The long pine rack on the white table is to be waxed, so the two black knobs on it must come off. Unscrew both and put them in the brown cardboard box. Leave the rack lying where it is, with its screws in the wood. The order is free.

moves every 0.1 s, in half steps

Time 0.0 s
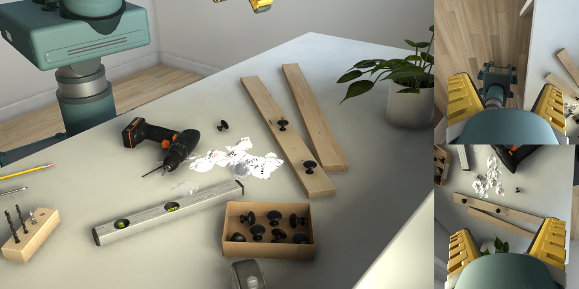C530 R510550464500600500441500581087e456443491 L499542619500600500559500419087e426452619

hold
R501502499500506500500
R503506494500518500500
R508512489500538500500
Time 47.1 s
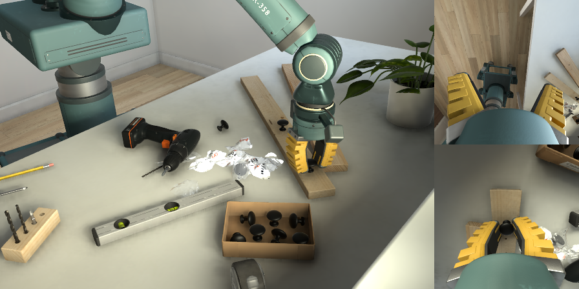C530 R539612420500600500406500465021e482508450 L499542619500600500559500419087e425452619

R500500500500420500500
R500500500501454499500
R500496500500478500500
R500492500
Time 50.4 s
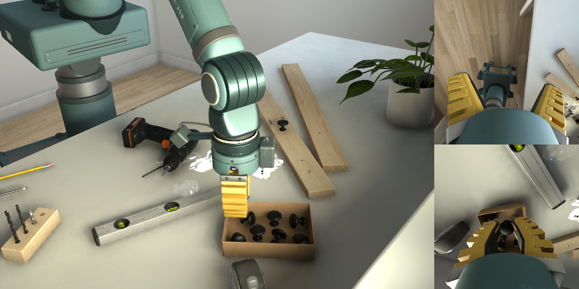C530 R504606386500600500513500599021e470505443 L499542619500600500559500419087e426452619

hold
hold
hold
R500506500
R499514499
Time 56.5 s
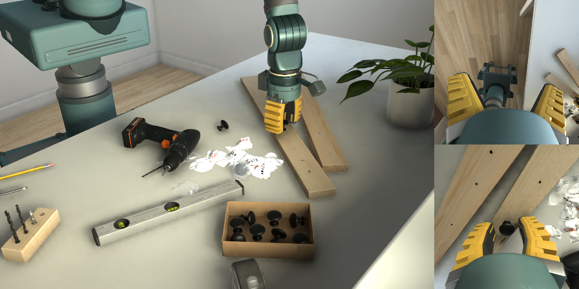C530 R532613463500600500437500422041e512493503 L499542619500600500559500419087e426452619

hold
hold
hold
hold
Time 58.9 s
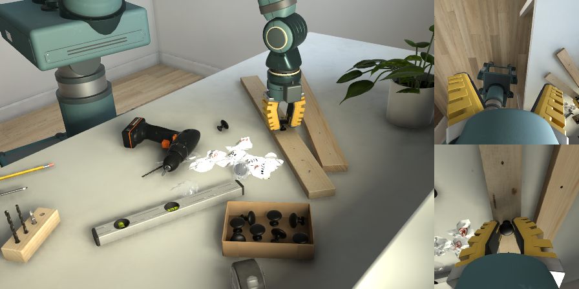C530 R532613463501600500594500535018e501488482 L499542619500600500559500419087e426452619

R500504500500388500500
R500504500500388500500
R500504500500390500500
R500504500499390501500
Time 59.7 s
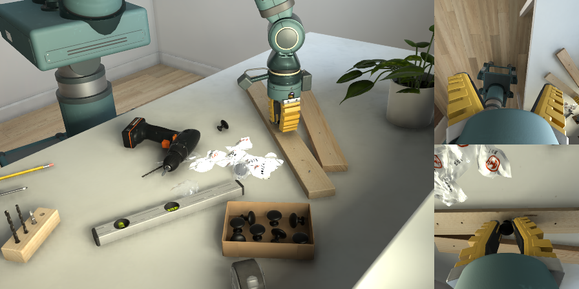C530 R532613463500600500459500591018e495489471 L499542619500600500559500419087e426452619

R500504500500390500500
R500504500500390500500
R500504500500390500500
R500502500500390500500
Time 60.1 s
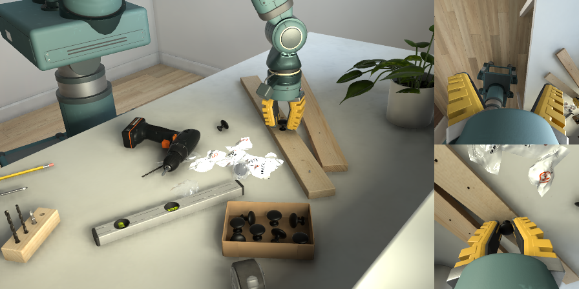C530 R532613463500600500405500533018e490491464 L499542619500600500559500419087e426452619

R500502500500390500500
R500502500500390500500
R500502500500390500500
R500502500500388500500
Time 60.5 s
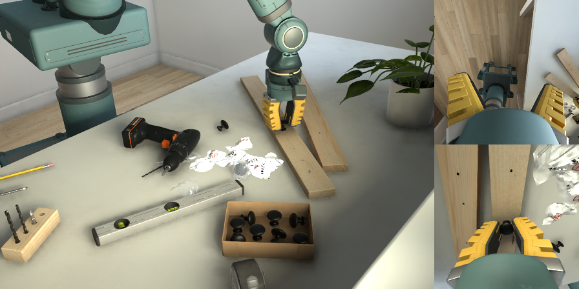C530 R532613463500600500407500463018e486493458 L499542619500600500559500419087e426452619

R500502500500394500525
R500502500500424500500e481514479
R500502500501454501500
R499502499501478501500
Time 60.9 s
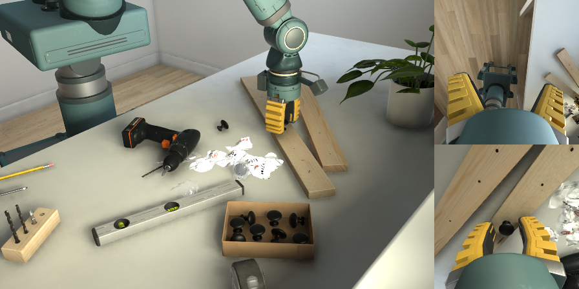C530 R532613463500600500445500416041e482496454 L499542619500600500559500419087e426452619

hold
R500500500
hold
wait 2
R500500500500546500500
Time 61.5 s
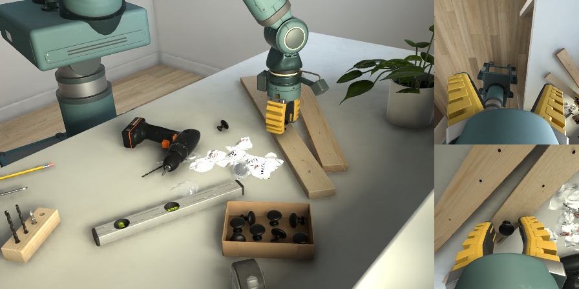C530 R532613463500600500442500418040e482496454 L499542619500600500559500419087e425452619

R500500500500592500500
R501500501499608499500
R500500500500612500500
R500500500500614500500
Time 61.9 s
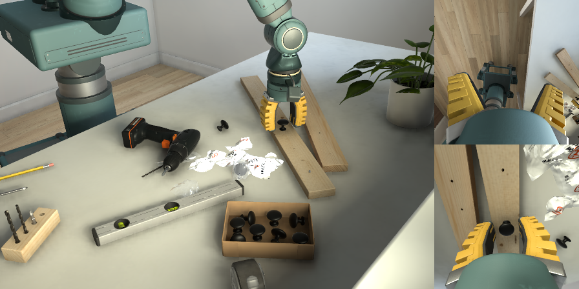C530 R532613463500600500403500475040e486493459 L499542619500600500559500419087e426452619

R500500497500612500500
R500498500500612500500e517488523
R500500500500610500500
R500500500500610500500
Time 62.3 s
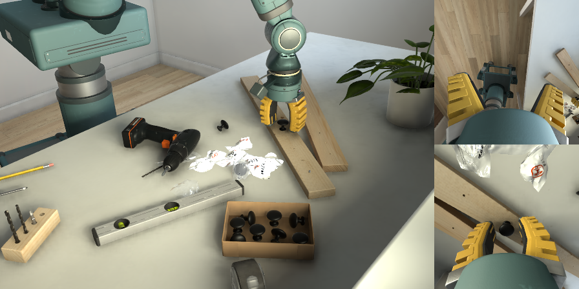C530 R532613463501600500422500563040e490490464 L499542619500600500559500419087e426452619

R501500501500610500500
R500498500501614501500
R500500500501614501500
R500500500500612500500
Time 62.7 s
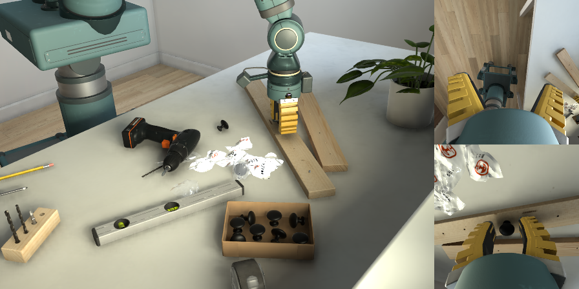C530 R532613463500600500495500600040e495489471 L499542619500600500559500419087e426452619

R500500500499610501500
R500500500500612500500
R499500501500612500500
R499500501500612500500
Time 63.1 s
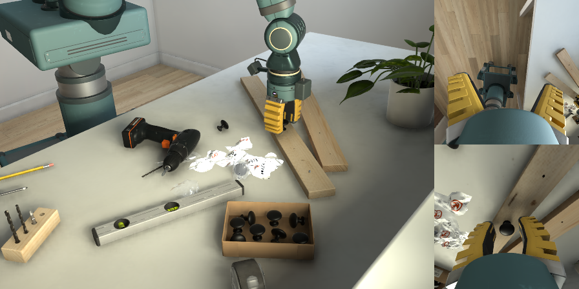C530 R532613463500600500571500570040e499488477 L499542619500600500559500419087e426452619

R500500500500612500500
R500500500500612500500
R500500500500610500500e513502524
R500500500500612500500
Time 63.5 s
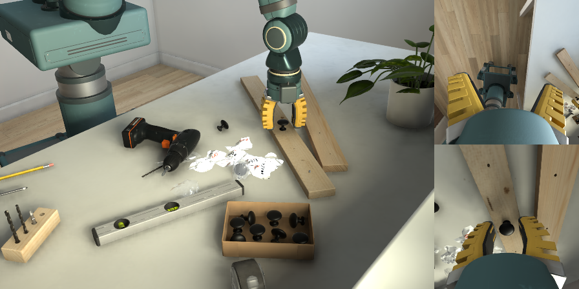C530 R532613463500600500600500494040e502488483 L499542619500600500559500419087e426452619

R500500500500612500500
R501500501500610500500
R500500500500612500500
R500500500500612500500
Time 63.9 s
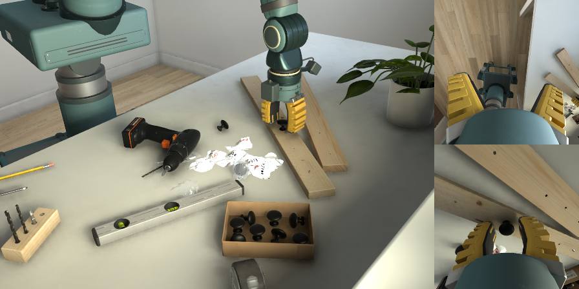C530 R532613463500600500570500429040e505488490 L499542619500600500559500419087e425452619

R500500500500610500500
R499500501500610500500
R500500500500612500500e514508531
R500500500500612500500
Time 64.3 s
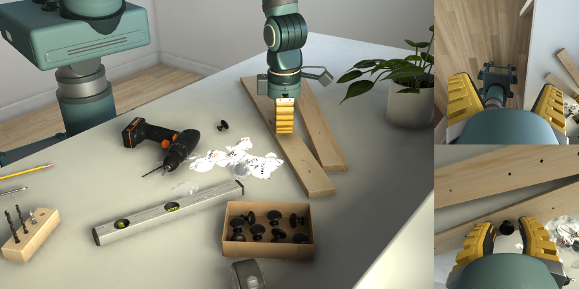C530 R532613463500600500495500400040e509490497 L499542619500600500559500419087e426452619

R500500500500606500477
R500500500500576500500
R500500500500548500500
R500500500500520500500
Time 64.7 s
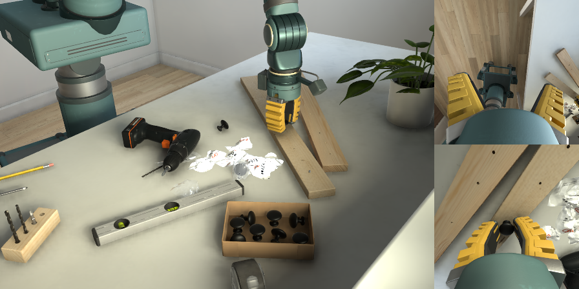C530 R532613463500600500438500422021e511492502 L499542619500600500559500419087e426452619

R500500500500506500500
R500500500500500500495
hold
hold
hold
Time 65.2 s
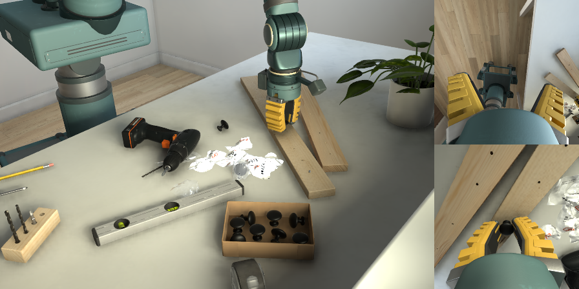C530 R532613463500600500438500422021e511492503 L499542619500600500559500419087e426452619

R500502500500454500500
R500502500500408500500
R500500500500388500500
R500500500500386500500
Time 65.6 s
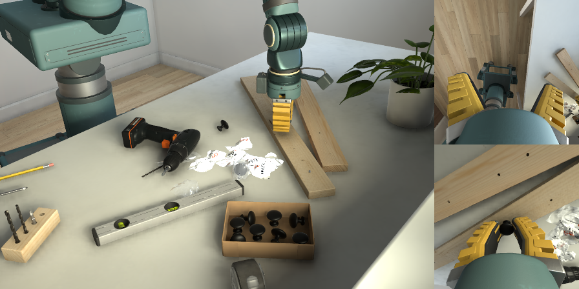C530 R532613463500600500486500401021e509490498 L499542619500600500559500419087e426452619

R500500500500388500500
R500502500500388500500e481490462
R500502500500386500500
R500500500500388500500
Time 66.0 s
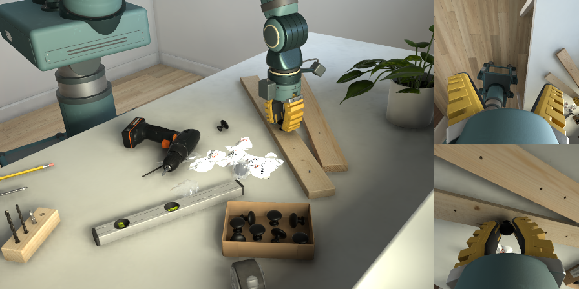C530 R532613463500600500564500423021e506488490 L499542619500600500559500419087e426452619

R500500500500388500500
R500500500500388500500
R500502500500390500500
R500502500500390500500
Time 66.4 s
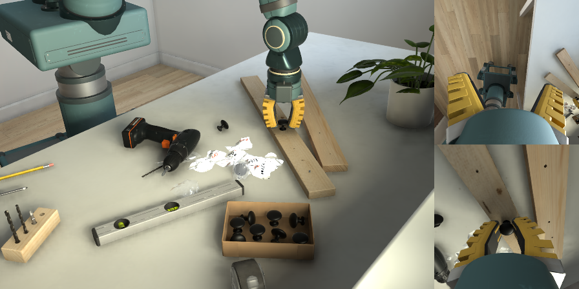C530 R532613463500600500600500497020e502487484 L499542619500600500559500419087e425452619

R500500500500388500500
R500500500500386500500
R500500500500388500500
R500502500500388500500
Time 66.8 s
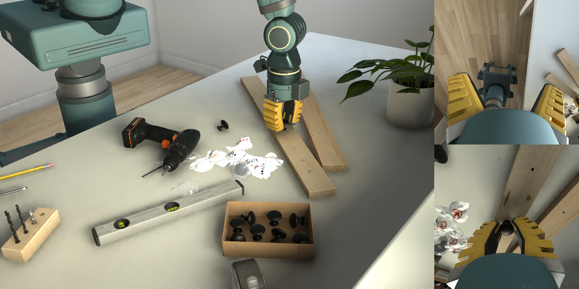C530 R532613463500600500570500572020e499487478 L499542619500600500559500419087e425452619

R500502500500388500500
R500500500500388500500e480506466
R500500500500388500500
R500502500500388500500
